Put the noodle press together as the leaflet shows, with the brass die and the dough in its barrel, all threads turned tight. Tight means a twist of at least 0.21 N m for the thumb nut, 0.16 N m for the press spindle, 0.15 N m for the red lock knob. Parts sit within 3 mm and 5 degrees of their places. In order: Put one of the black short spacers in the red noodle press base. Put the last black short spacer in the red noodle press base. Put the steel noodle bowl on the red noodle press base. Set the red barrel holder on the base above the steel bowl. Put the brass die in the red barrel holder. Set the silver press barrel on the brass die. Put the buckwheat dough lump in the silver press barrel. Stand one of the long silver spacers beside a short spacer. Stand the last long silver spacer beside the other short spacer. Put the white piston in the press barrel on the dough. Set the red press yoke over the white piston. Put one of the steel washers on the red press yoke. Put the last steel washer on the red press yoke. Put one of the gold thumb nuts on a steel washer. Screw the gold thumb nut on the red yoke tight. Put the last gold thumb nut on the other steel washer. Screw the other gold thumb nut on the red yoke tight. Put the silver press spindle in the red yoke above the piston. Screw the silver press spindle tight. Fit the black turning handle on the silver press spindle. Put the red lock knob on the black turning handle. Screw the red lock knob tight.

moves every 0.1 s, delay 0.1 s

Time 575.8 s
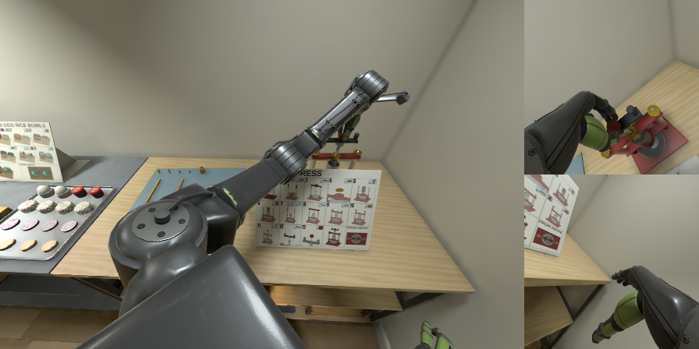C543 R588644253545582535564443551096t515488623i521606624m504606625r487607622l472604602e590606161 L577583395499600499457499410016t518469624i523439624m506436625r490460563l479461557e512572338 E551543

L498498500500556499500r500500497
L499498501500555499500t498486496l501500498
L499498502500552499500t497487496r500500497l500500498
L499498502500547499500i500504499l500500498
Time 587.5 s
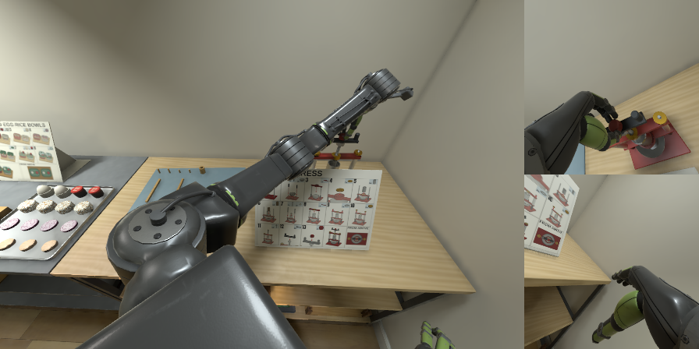C543 R587644253545582535564443551096t515488623i521606624m504606625r487607622l472604602e589606161 L577581395500600500501500400019t516469624i523435625m507434626r490460566l479461559e517566335 E551543

L497500499500548501500t502484495i499508498m499509496r500500497
L497499499500554500500t501487496i499506498r500500497l501500497
L498499500499556500500i499507498r500500497l501500498
L499499500499556500500t500489496i499506498m500507497l500500498
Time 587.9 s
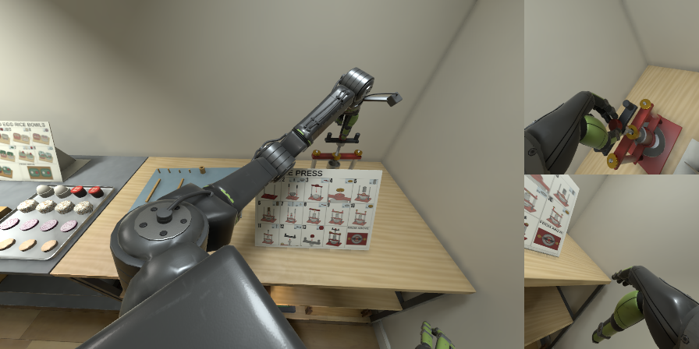C543 R588644253545582535564443551096t515488623i521606624m504606625r487607622l472604602e590606160 L577581394499600500436500423017t517468624i523436625m506435625r490460562l479460556e506572341 E551543

L499498499500554499500t499495498i500502499m500503499r500499500l500499500
L499498500500551499500t499500500i500499500m500499500r500500502l500500501
L500498499500524499500t500502500i500497500m500497500l500500502
L500498498500484499500t499502500i500497500m500496500
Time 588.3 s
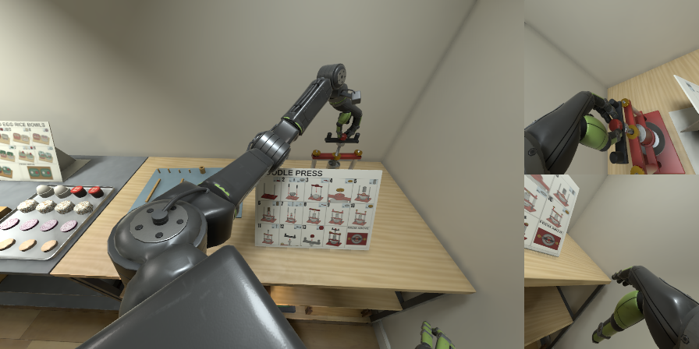C543 R588644253545582535564443551096t515488623i521606624m504606625r487607622l472604602e590606160 L576581394500600500403500476021t518470624i524435625m506434625r490460563l479460557e505566343 E551543

L500499498500457500500
L500499498500448500500m500500501
L500499498500446500500m500501500
L501499498500445500500t500502500r500500501
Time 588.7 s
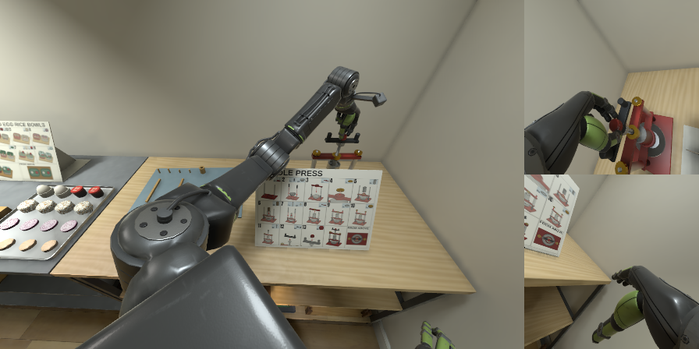C543 R588644253545582535564443551096t515488623i521606624m504606625r487607622l472604602e590606161 L576581394500600500452500412023t517471624i524432625m506432625r490460564l479460558e506573341 E551543

L501498498500445500500t498497501i500504501m501505500r500500503l500501502
L500498499500446501500t498497500
L499498499500463501500i500505500m500505500
L499498498501504501500t501495499i500501499m500502499r500500499e497499503
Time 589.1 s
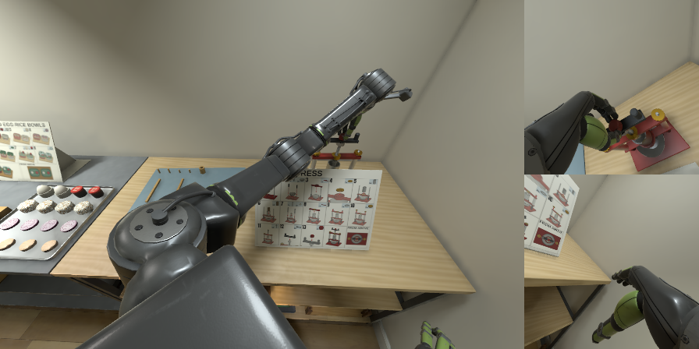C543 R587644253545582535564443551096t515488623i521606624m504606625r487607622l472604602e589606161 L577581395500600500510500400020t514470624i524436626m506434626r490460566l478461559e518565335 E551543

L498499498500538501500t502489497i499504498m499505497r500500497l501499498
L497499499500552500500t502487496i499505498m500507496
L498499499500555499500t500490497r500500497l501499497
L499498499500555500500t500489496r500500497
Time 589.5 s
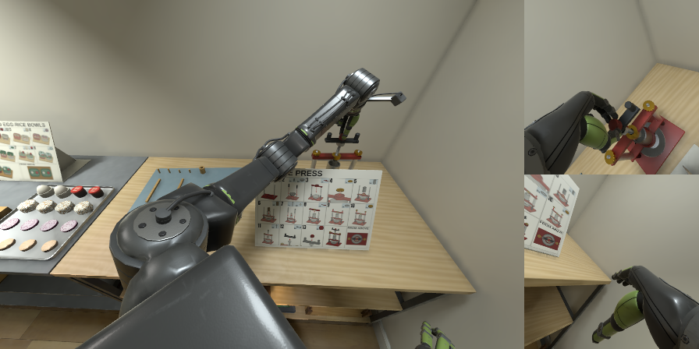C543 R588644253545582535564443551096t515488623i521606624m504606625r487607622l472604602e590606160 L577582394500600501447500416017t517468624i524436625m506435625r490460563l479460557e507572341 E551543

L499498500500555500500t500493498i499504499m500504499r500500499
L499498500499553499500t500498500i500501500m500501500r500500501l500500501
L500498499499544499500t500501500i500498500m500498500r500500502
L500498499500508499500t500503500i500497500m500497500
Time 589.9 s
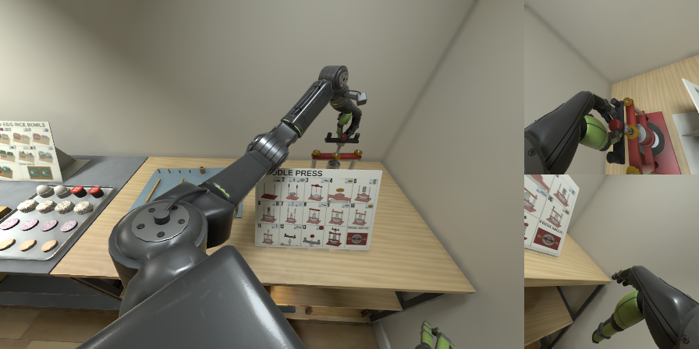C543 R588644253545582535564443551096t515488623i521606624m504606625r487607622l472604602e590606160 L576581394500600500403500476020t517470624i524435625m506434625r490460563l479460557e505565343 E551543

L500498498500471499500i500497500
L499499498500452500500i500499500m500499500e501524494
L499499498500446500500m500501500
L501499498500445500500t499501500r500500501l500501501
